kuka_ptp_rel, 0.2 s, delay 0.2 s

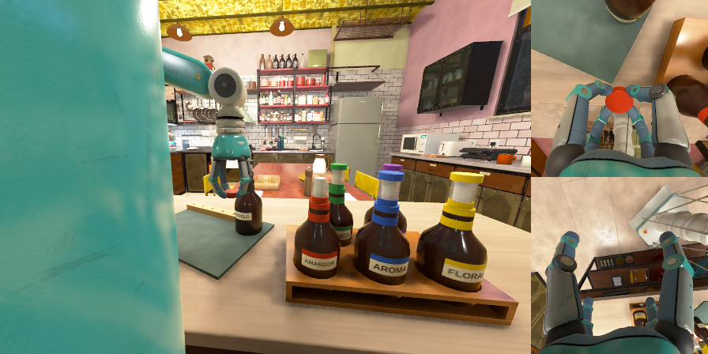R joints 81 87 -49 133 116 -99 -21, 306 -297 304, 0 0 -100, 0 100 0, 126, tips 0 -73 123, 72 0 123, 0 72 123, -72 0 123. L joints 71 119 -80 136 -80 71 44, 262 452 181, 0 0 -100, 98 21 0, 30, tips 0 21 122, 21 0 122, 0 -22 122, -22 0 122. Torso joints 447. Base. Head 59 12. Camera 124 80 294, 51 84 -20, 86 -52 0

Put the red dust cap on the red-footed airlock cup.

L: PTP_REL {A1 3.87, A2 -7.58, A3 4.58, A4 -1.66, A5 2.97, A6 5.95, A7 7.50}
L: GRIP(15.2)
